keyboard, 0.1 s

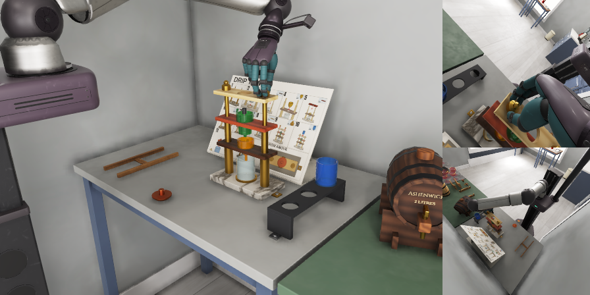R 107 228 1013, 0 100 0, -51 0 -86, 18, tips 15 30 124, 23 63 125, 6 63 125, -10 43 56, -22 42 51. Base. Camera 526, -1 36 93, 100 4 0

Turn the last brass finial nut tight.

> q1 x13 thumb -1 -9 3 index 1 5 1 middle 0 4 1
